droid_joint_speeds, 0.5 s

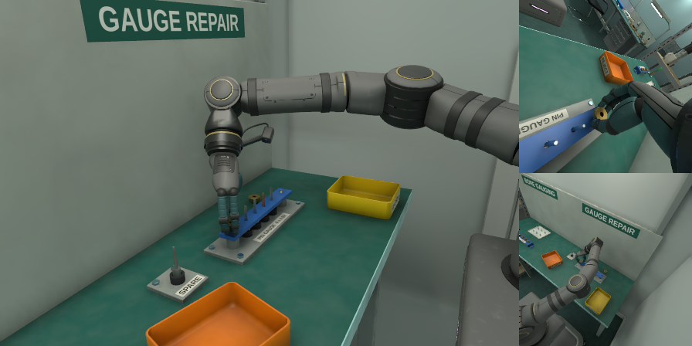R joints 30 75 79 60 -35 88 -91, 525 108 855, 0 0 -100, -48 88 -1, 21, tips 13 22 105, 20 56 105, 5 56 105. Torso joints 462. Base. Camera 199 552 1142, 48 -80 -35, -86 -51 -3

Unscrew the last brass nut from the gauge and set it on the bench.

[0.52, -0.26, -0.03, 0.83, 0.02, -0.98, 1.04, 0.67, 0.007, -0.019, 0.002, 0.001, 0.008, 0.001, 0.000, 0.011, 0.002, 0.001, 0.000, 0.000, 0.000]
